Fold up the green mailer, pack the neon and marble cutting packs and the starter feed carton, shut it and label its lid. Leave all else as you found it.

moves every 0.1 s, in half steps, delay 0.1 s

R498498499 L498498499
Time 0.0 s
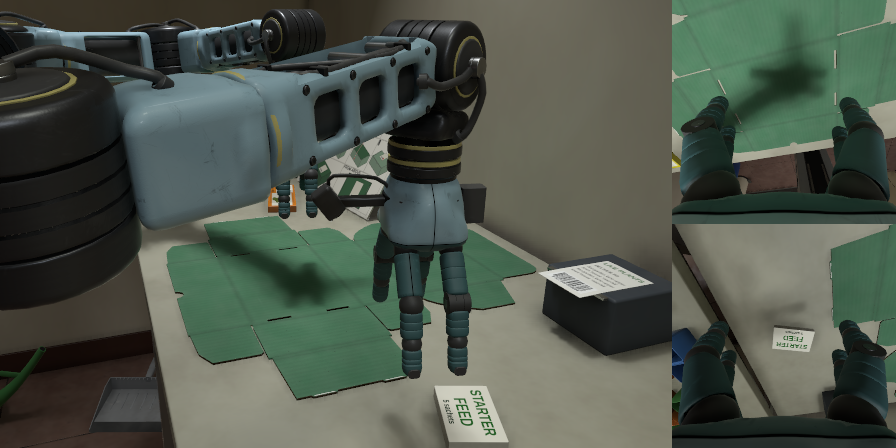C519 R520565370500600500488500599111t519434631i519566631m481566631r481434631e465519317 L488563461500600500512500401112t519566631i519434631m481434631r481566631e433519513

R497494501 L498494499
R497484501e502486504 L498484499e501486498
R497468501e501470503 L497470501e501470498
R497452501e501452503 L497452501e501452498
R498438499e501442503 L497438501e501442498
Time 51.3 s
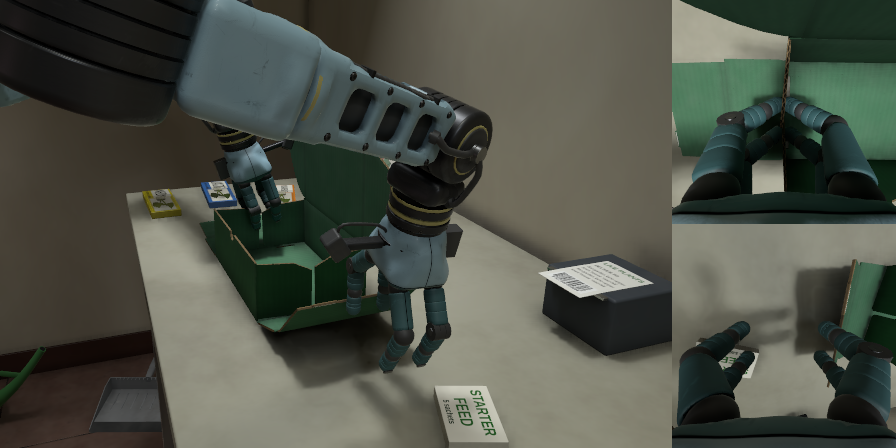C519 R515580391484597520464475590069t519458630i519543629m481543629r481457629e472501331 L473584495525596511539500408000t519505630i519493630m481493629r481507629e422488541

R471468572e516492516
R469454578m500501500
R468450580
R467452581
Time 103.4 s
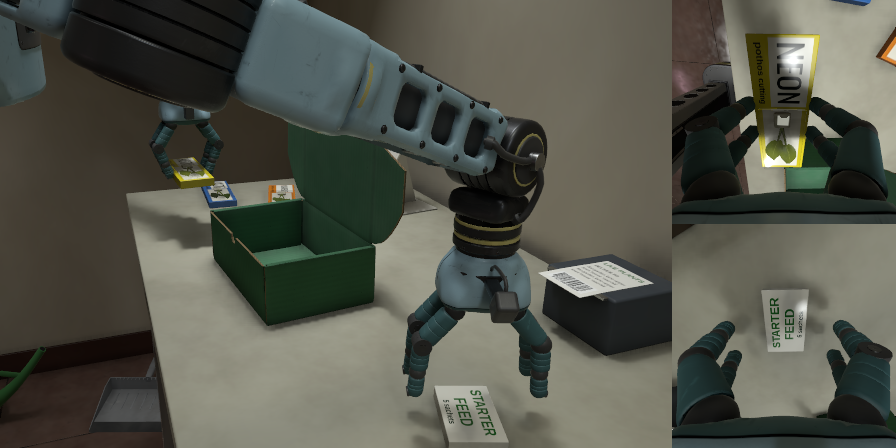C519 R536584379500600500400500501102t519441631i519559631m481559631r481441631e478500338 L439566512500600501591500542052t519532631i519464631m481464631r481532631e379489555

L586500394498498499500
L591500398
L595500400
L596500401
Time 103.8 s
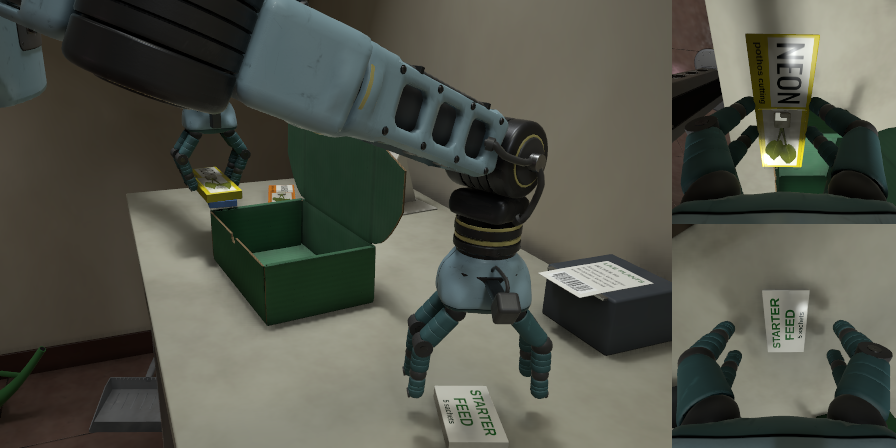C519 R536585378500600500400500500102t519441631i519559631m481559631r481441631e478501338 L453567495499600501590500543052t519532631i519464631m481464631r481532631e406491550

L596502401498498499500
L595502403e606512415
L593500406e594508412
L586500413
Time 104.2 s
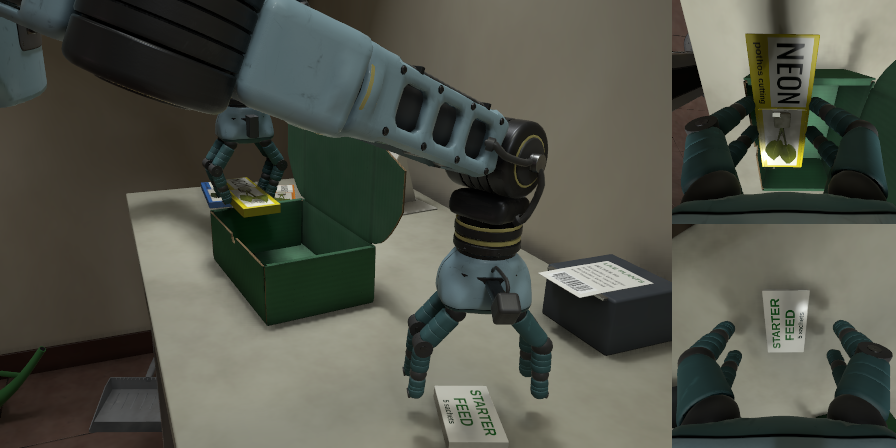C519 R536585378500600500400500500102t519441631i519559631m481559631r481441631e478501338 L470567479499600501590501543052t519532631i519464631m481464631r481532631e426493538

L570500429
L552500448498498496500
L530500470
hold
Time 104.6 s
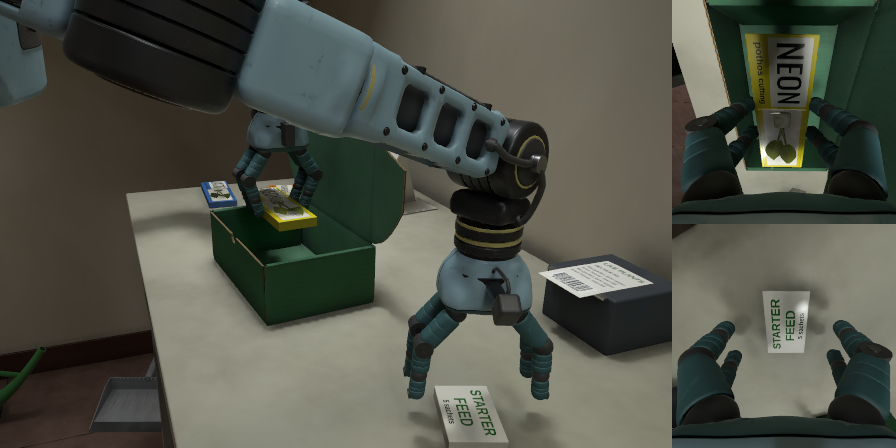C519 R536585378500600500400500500102t519441631i519559631m481559631r481441631e478500338 L482567465499600501590501544052t519532631i519464631m481464631r481532631e438495525

L504498498
hold
hold
R497498501
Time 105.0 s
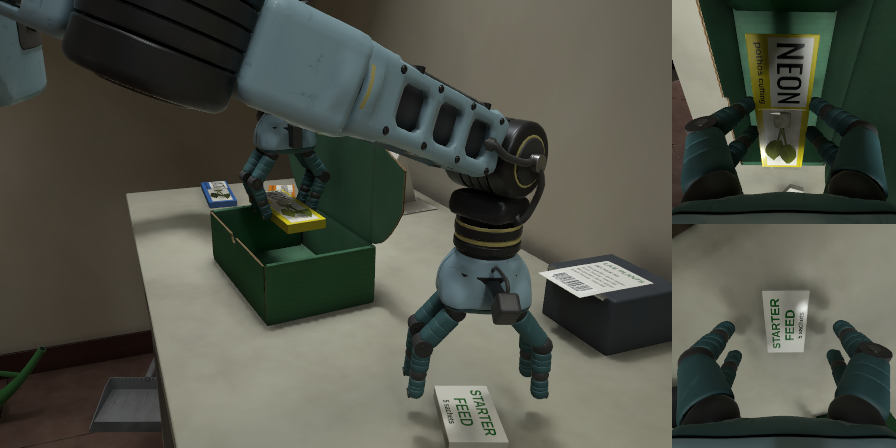C519 R536585378500600500400500500102t519441631i519559631m481559631r481441631e478500338 L484567464500600500590500544052t519532631i519464631m481464631r481532631e439495523

hold
L498498503
L497498505
hold
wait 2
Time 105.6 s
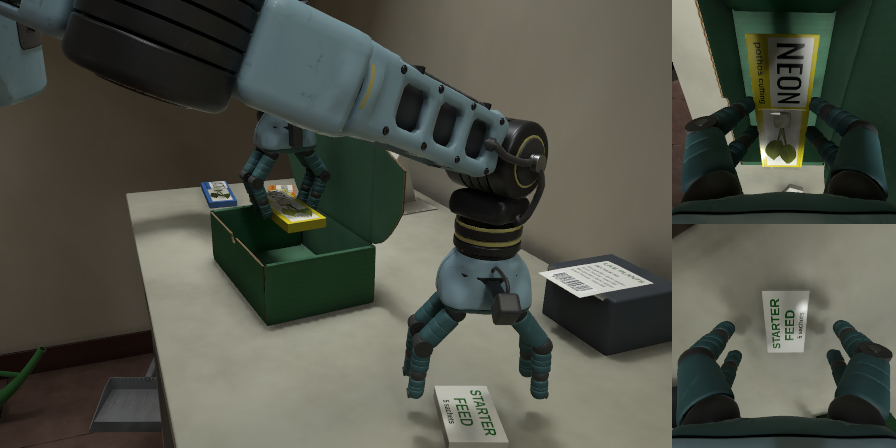C519 R536585378500600500400500500102t519441631i519559631m481559631r481441631e478500338 L484567464500600500590500544052t519532631i519464631m481464631r481532631e439495523

L497516501
L496534502
L496558502
L498574503
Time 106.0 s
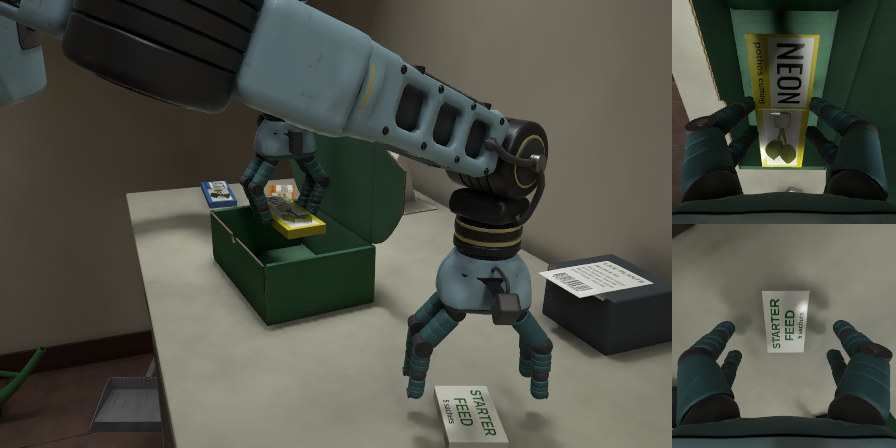C519 R536585378500600500400500500102t519441631i519559631m481559631r481441631e478500338 L484570464500600500590500544052t519532631i519464631m481464631r481532631e439496523

L497586501
L496588502
L496576502
L496558502
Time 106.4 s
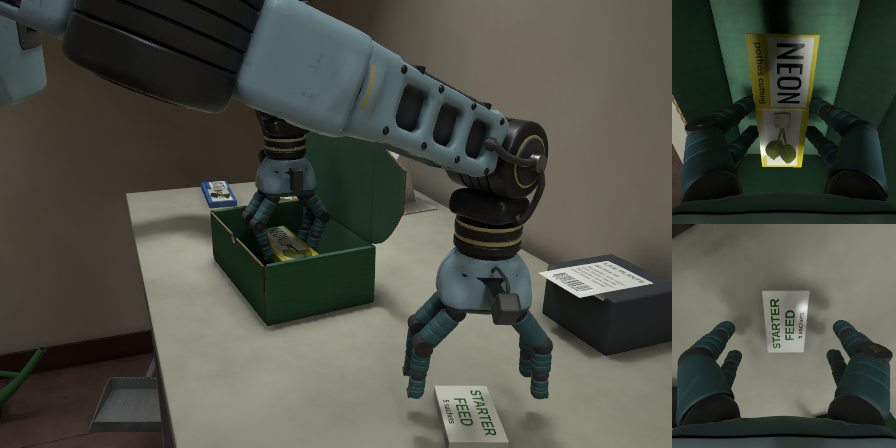C519 R536585378500600500400500500102t519441631i519559631m481559631r481441631e478500338 L484585464500600500590500544052t519532631i519464631m481464631r481532631e439503520

L497542501
L497532501
L499520502
hold
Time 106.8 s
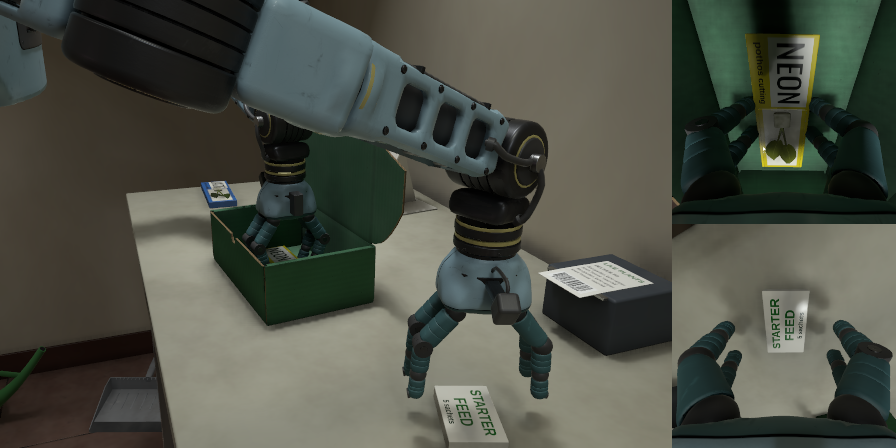C519 R536585378500600500400500500102t519441631i519559631m481559631r481441631e478500338 L484592464500600500590500544052t519532631i519464631m481464631r481532631e438507518

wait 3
L497498501t500496499i500506499m500506499r500494499
L497494501t500501500i500501500m500501500r500501500
L497478501t500502500i500498500m500498500r500502500
L497456501t500504500i500496500m500496500r500504500
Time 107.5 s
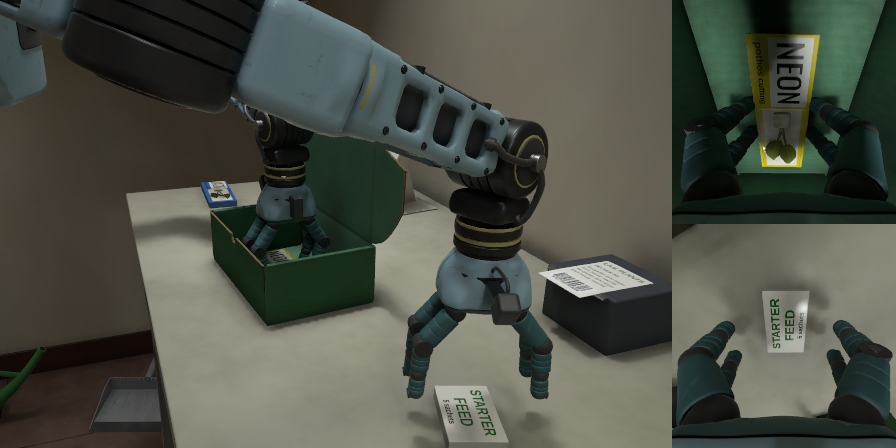C519 R536585378500600500400500500102t519441631i519559631m481559631r481441631e478500338 L484593464500600500590500544054t519533630i519463631m481463631r481533631e438508518

L497428501t500511500i500490500m500490500r500511500
L498406503t500523500i500478500m500478500r500523500
L493396510t500521500i500482500m500482500r500522500
L485396522499502502500t500513500
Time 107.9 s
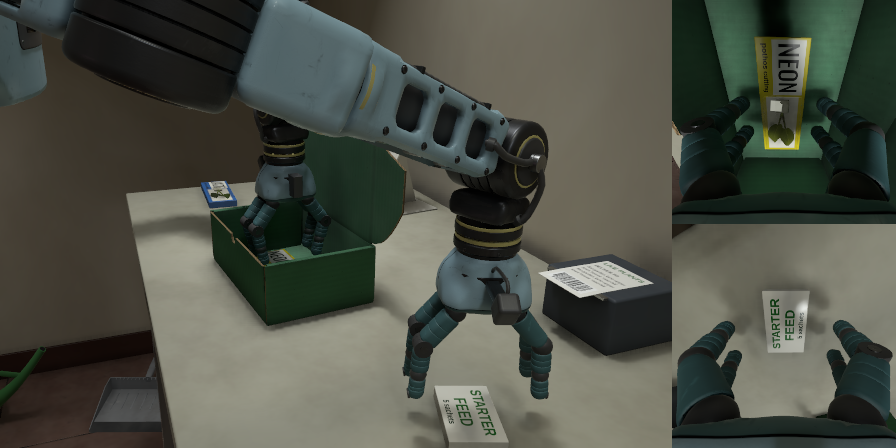C519 R536585378500600500400500500102t519441631i519559631m481559631r481441631e478500338 L484583464501600500590499544077t519546631i519453632m481453632r481544631e438503521

L469416549501506503500e473450554
L452440581501508503500
L438468605502510501500r500501500
L432486618500512500500
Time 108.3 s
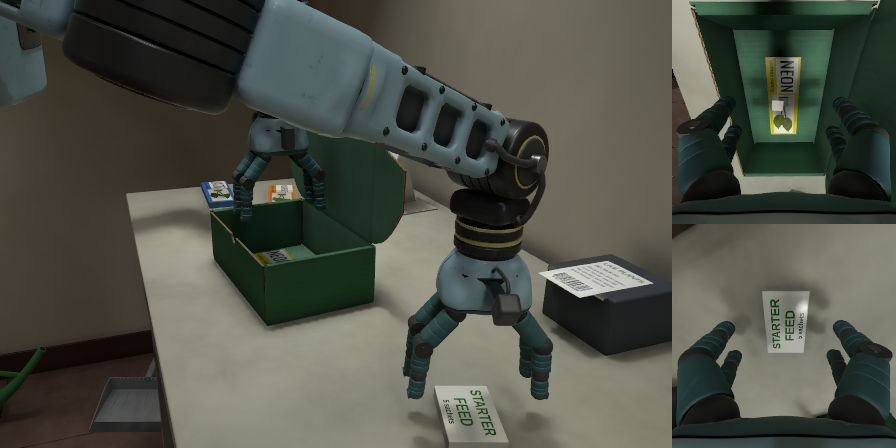C519 R536585378500600500400500500102t519441631i519559631m481559631r481441631e478500338 L480568471500600500591500542101t519559631i519442631m481441631r481559631e434495530

L428496623500512500500
L428498623499512502500
L426500624501512503500
L426500624501512503500
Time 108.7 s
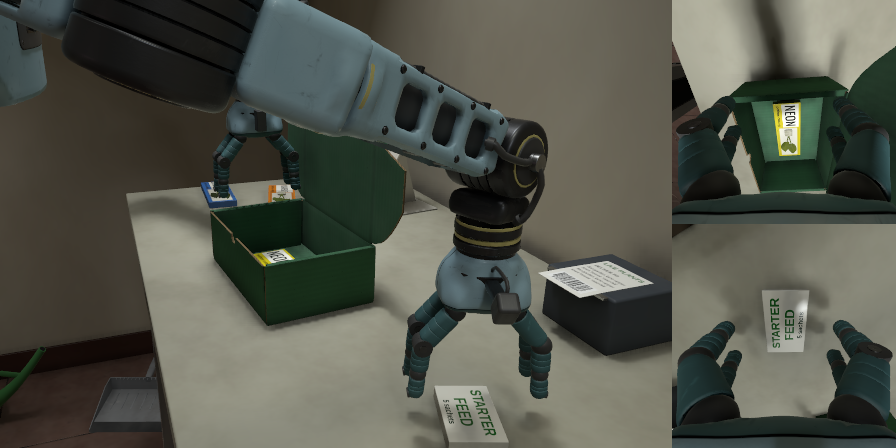C519 R536584378500600500400500500102t519441631i519559631m481559631r481441631e478500338 L469566491501600500593499536101t519559631i519441631m481441631r481559631e417492544

L427500625502512501500
L430502624502512501500
L442502628502512501500
L460502630502512501500
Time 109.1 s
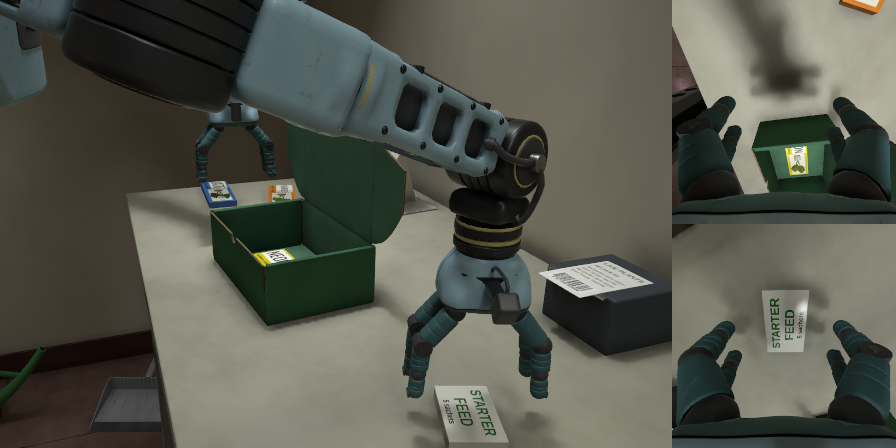C519 R536584378500600500400500500102t519441631i519559631m481559631r481441631e478500338 L458566511501600500596499529101t519559631i519441631m481441631r481559631e396490553

L493500631502512501500e449486507
L527500627502512501500
L554504624502512501500
L566512620502512501500
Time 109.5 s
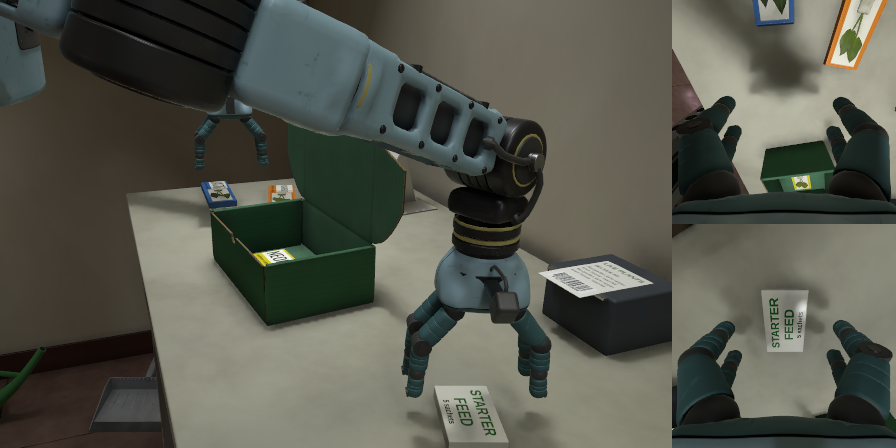C519 R536584379500600500400500500102t519441631i519559631m481559631r481441631e478501338 L455567533500600500597500522101t519559631i519441631m481441631r481559631e385488555

L568530614501512498500
L565550604501512498500
L557568594501512498500
L552574584504512498500
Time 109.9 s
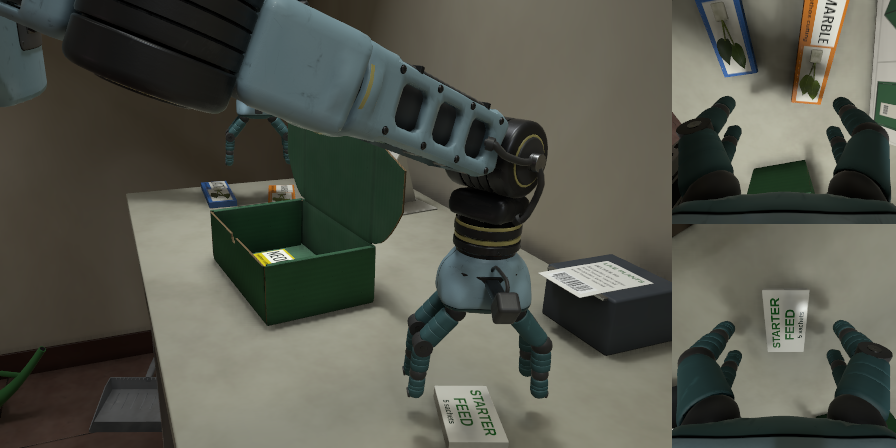C519 R536584379500600500400500500102t519441631i519559631m481559631r481441631e478501338 L466571552499600499599501515102t519559631i519441631m481441631r481559631e394490554

L543566565504510498500
L531552547
L516532526
hold
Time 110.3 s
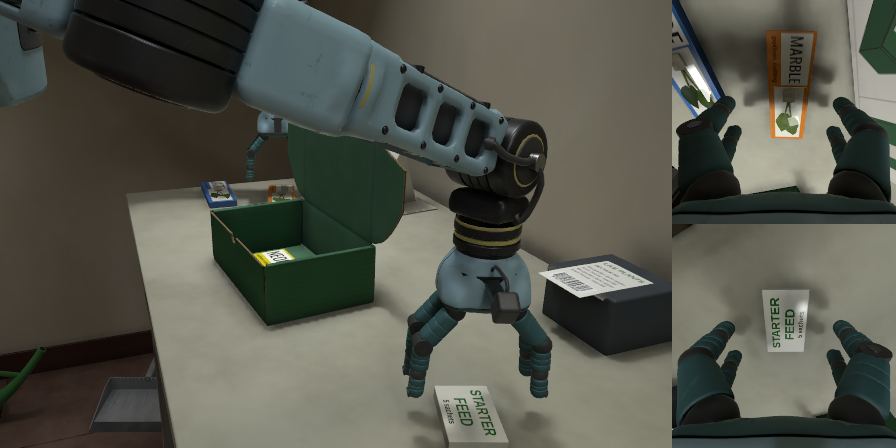C519 R536584379500600500400500500102t519441631i519559631m481559631r481441631e478500338 L473582565499600499600501510102t519559631i519441631m481441631r481559631e405496550

L502504501501502498500
hold
hold
hold
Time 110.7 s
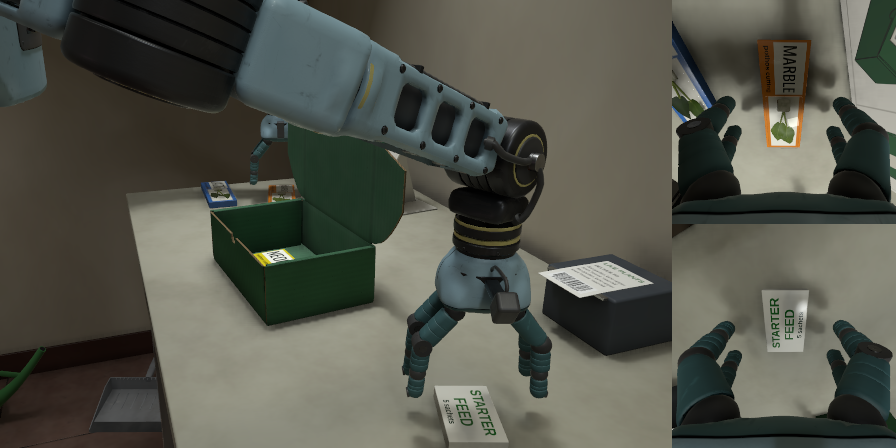C519 R536584378500600500400500500102t519441631i519559631m481559631r481441631e478500338 L474584566500600500600500509102t519559631i519441631m481441631r481559631e407497549

L498510499500498500500t500488500i500511500m500512500r500488500
L499522497i500512500
L499538497t500489500i500511500m500511500r500489500
L501548498t500489500i500511500m500511500r500489500
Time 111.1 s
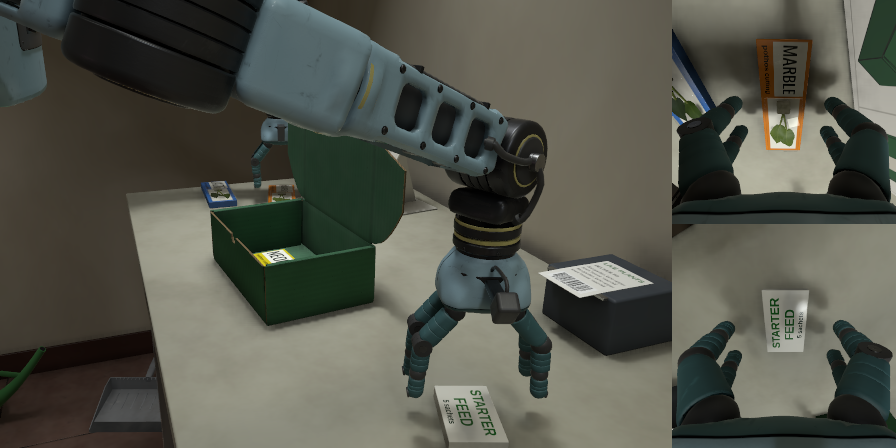C519 R536584379500600500400500500102t519441631i519559631m481559631r481441631e478501338 L475587566500600500600500509082t519549631i519450631m481451631r481550631e407498549

L500544500t500488500i500511500m500511500r500489500
L498532499t500488500i500511500m500511500r500489500
L498518499t500488500i500511500m500511500r500489500
Lt500495500i500511500m500510500r500489500
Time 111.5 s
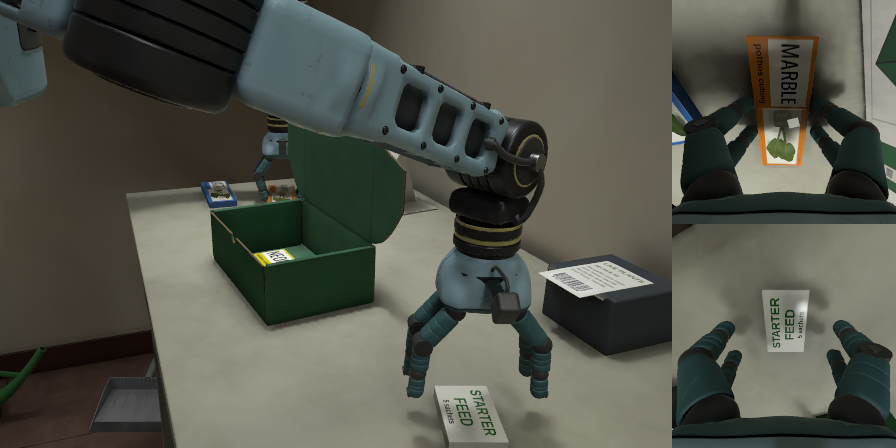C519 R536584379500600500400500500102t519441631i519559631m481559631r481441631e478500338 L475593566500600500600500509056t519535631i519462631m481462631r481538631e410502546

Lt500499499i500502499m500502499r500498499
Lt500495499i500507499m500507499r500496499
Lt500491498i500511498m500511498r500491498
Lt500492499
hold
Li500511499m500511499
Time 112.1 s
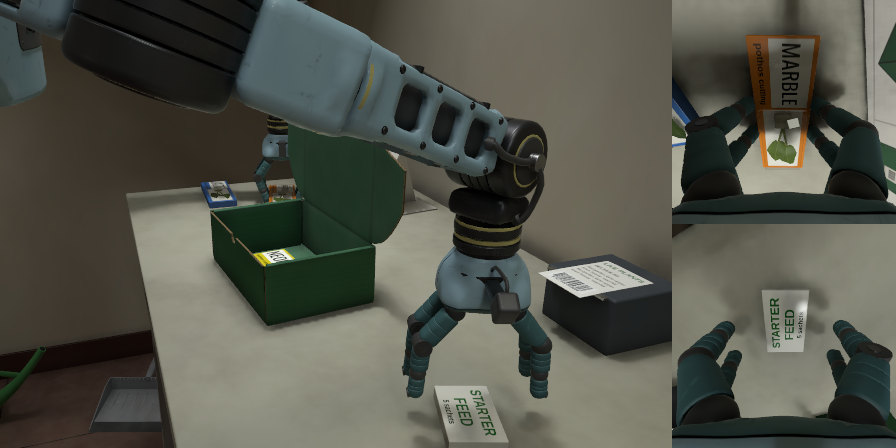C519 R536584378500600500400500500102t519441631i519559631m481559631r481441631e478501338 L475594566500600500600500509053t519533631i519464631m481464631r481534631e411502546

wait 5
R498508499t500513500i500488500m500488500r500512500 L498480499
R497520498500502500500 L497456498
R497536498t500512500i500488500m500489500r500512500 L495424497501498498500
R497546498t500513500i500488500m500489500r500512500 L492400490501496498500
R497544498t500513500i500488500m500489500r500512500 L482386476500494500500
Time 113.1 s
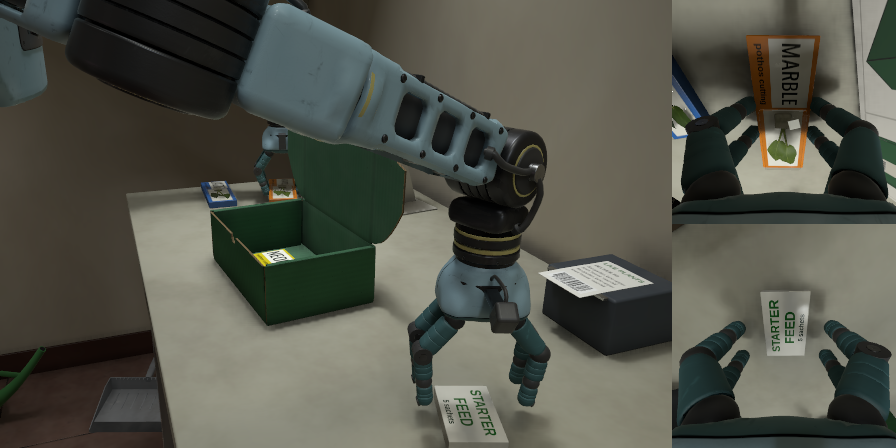C519 R536587378499600500400499501079t519453631i519548631m481549631r481452631e478502338 L475588566500600500600500510053t519533631i519464631m481465631r481534631e408499548

R497534498t500512500i500488500m500489500r500512500 L472384459499492502500e447444524
R498518499t500510500i500488500m500489500r500512500e505504511 L457406432499490502500
Rt500505500i500489500m500488500r500510500 L440438406499488502500
Rt500499500i500501500m500501500r500505500 L428468388499488502500
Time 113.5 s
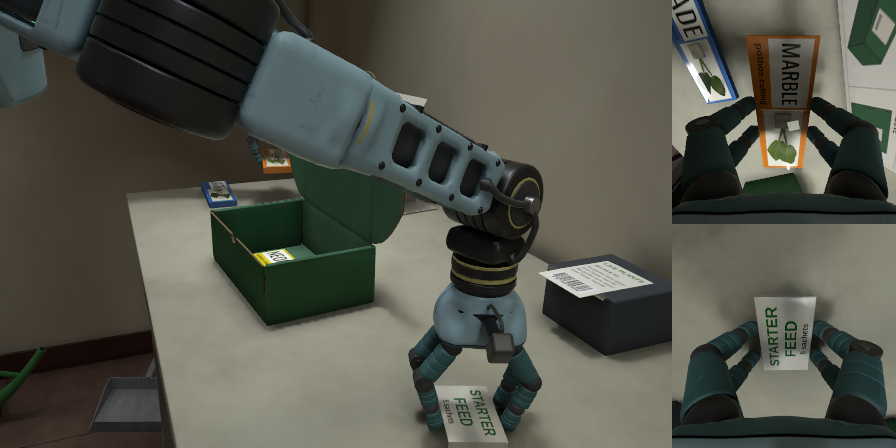C519 R536594378499600500400499501052t519467631i519536631m481537631r481465631e478504341 L471570560501600501599499514053t519533631i519464631m481465631r481534631e399490553

Rt500503499i500497499m500497499 L424488381497488501500
Rt500507499i500491499m500492499r500508499 L423496378497488501500
Rt500509499i500486498m500486498r500512498 L427498376497488501500
Rm500487498 L448500370499488502500
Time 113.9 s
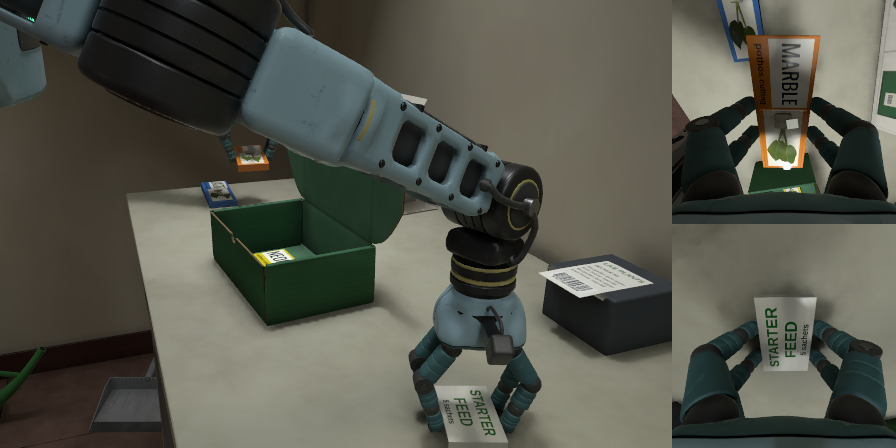C519 R536594378499600500400499501052t519468631i519536631m481536631r481468631e479504341 L460567542501600501598499521053t519533631i519464631m481465631r481534631e387488555

L473500366499488502500
L510500364499488502500
L539500367497488501500e608506479
L557502370497488501500e625504469
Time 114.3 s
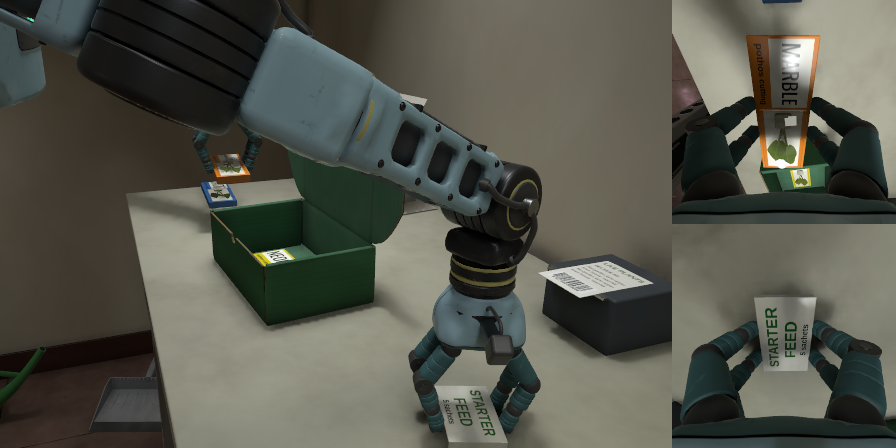C519 R536594378500600500400500501050t519468631i519535631m481535631r481468631e479504341 L454566520501600501596499527053t519533631i519464631m481465631r481534631e390489554

L565502372497488501500
L565502372497488501500
L567500374498488499500
L567500374498488499500
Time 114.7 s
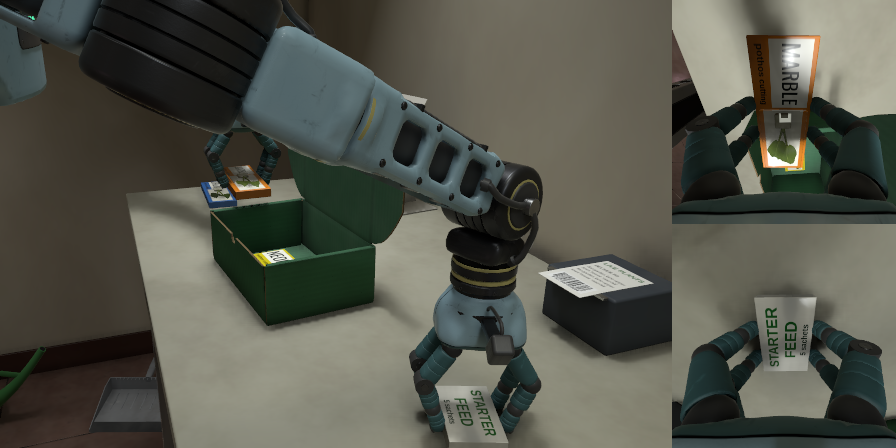C519 R536594378500600500400500501050t519468631i519535631m481535631r481468631e479504341 L465567499500600501594500534053t519533631i519464631m481465631r481534631e411490548

L568500375498490499500
L566500378498490499500
L561500385498490499500e587508407
L550500406499492497500e566506421
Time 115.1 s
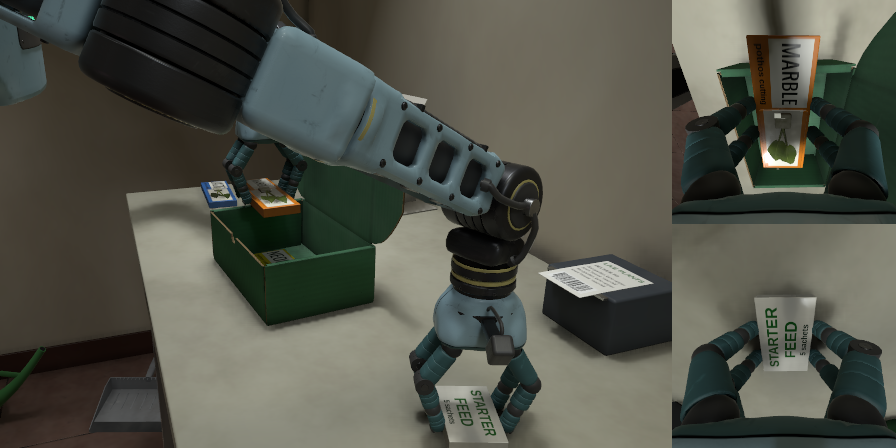C519 R536594378500600500400500501050t519468631i519535631m481535631r481468631e479504341 L477567478499600501592501540053t519533631i519464631m481465631r481534631e429493535

L537498431499494497500
L523498460
R497500501
hold
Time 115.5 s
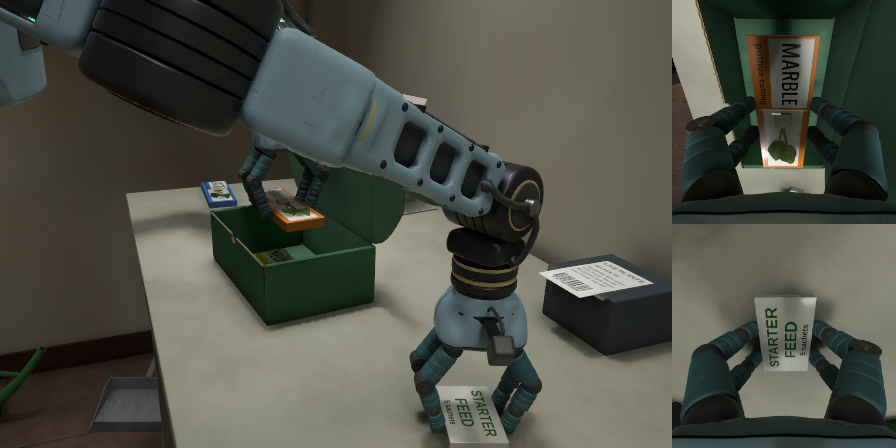C519 R536594378500600500400500501050t519468631i519535631m481535631r481468631e479504341 L484567465500600501590500544053t519533631i519464631m481465631r481534631e438494524

hold
hold
L497518501
L496538502
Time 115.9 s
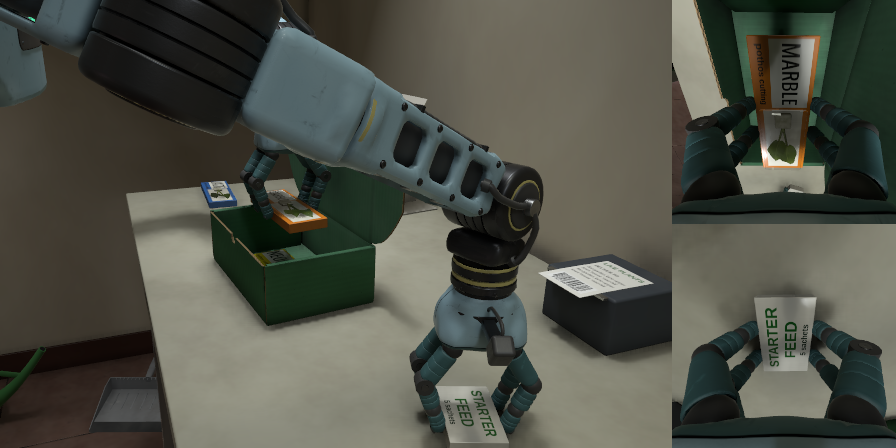C519 R536594378500600500400500501050t519468631i519535631m481535631r481468631e479504341 L484567464500600500590500544053t519533631i519464631m481465631r481534631e439494523

L496564502
L497580501
L497582501
L497570501
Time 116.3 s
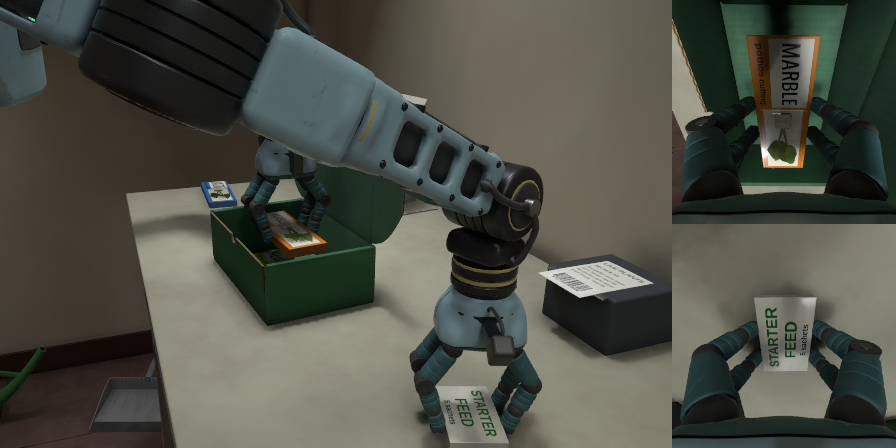C519 R536594378500600500400500501050t519468631i519535631m481535631r481468631e479504341 L484578464500600500590500544053t519533631i519464631m481465631r481534631e439499522

L496552502
L496538502
L497522501
hold
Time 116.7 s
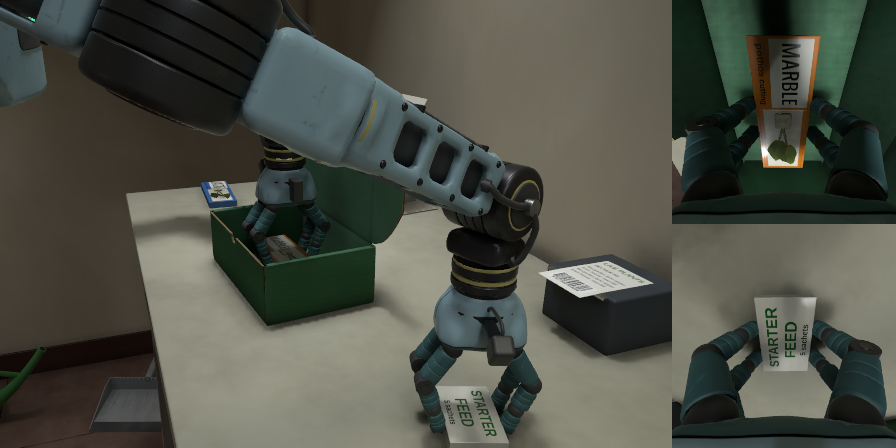C519 R536594378500600500400500501050t519468631i519535631m481535631r481468631e479504341 L484587464500600500590500544053t519533631i519464631m481465631r481534631e439504519

hold
hold
hold
R497482501 Lt500496500i500505500m500505500r500496500
R496460502 L499494502t500499500i500499500m500499500r500499500
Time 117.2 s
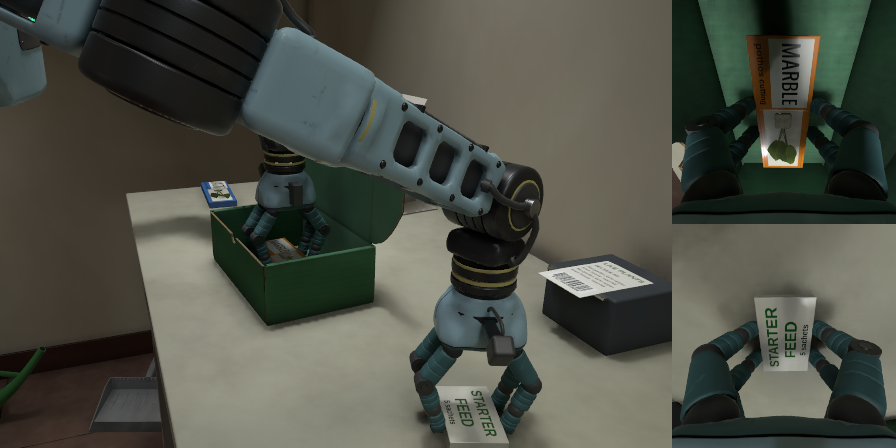C519 R536594378500600500400500501050t519468631i519535631m481535631r481468631e479504341 L484588464500600500590500544053t519533631i519464631m481465631r481534631e439505519

R490430508501498498500 L499480502t500502500i500498500m500498500r500502500
R482408516500496500500 L496460502t500504500i500496500m500496500r500504500
R465396530500492500500 L496434502t500511500i500491500m500491500r500511500
R449394543500488500500 L495414504i500492500m500492500
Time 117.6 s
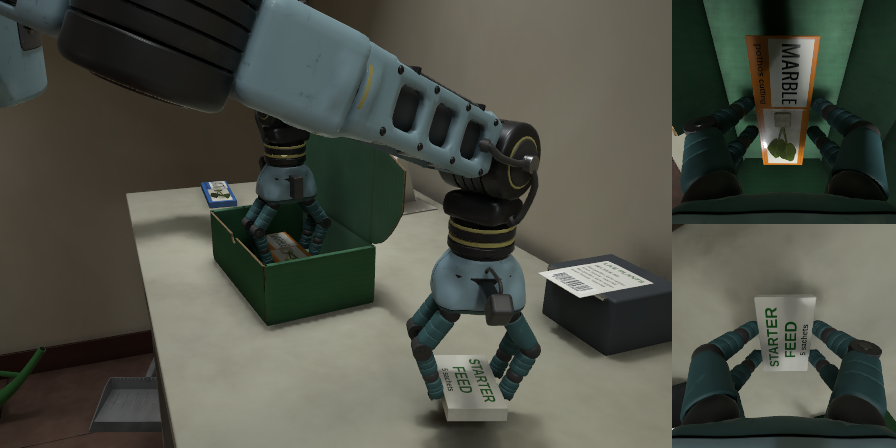C519 R534583379500600500400500500050t519468631i519535631m481535631r481468631e477500337 L484584464500600500590500544060t519537631i519461631m481461631r481537631e439503520

R431408559500486500500 L489406517500506500500t500506500i500496500m500496500r500506500
R417426572500484500500 L476410532500516500500
R408454585499482502500e505488503 L458434558499530502500
R404476595499482502500e515494517 L444458583499542502500
